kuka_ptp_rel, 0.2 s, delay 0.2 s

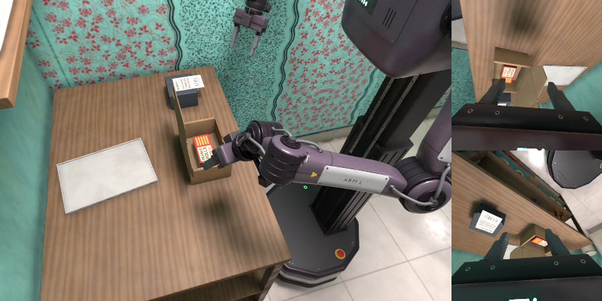R joints 5 116 -71 126 1 4 61, 270 -396 1037, 34 27 -90, -64 77 -2, 69. L joints 10 17 -19 101 -68 -52 18, 474 43 1021, 31 -42 -85, 94 27 21, 80. Torso joints 945. Base. Camera 617 499 1684, -20 -58 -79, -96 28 3

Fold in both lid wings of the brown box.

R: PTP_REL {A1 0.13, A2 -7.08, A3 7.95, A4 -5.87, A5 -8.35, A6 3.61, A7 -6.76}
R: GRIP(70.9)
L: PTP_REL {A1 5.90, A2 -1.07, A3 -1.59, A4 -7.37, A5 -2.84, A6 2.46, A7 -4.63}
L: GRIP(63.0)
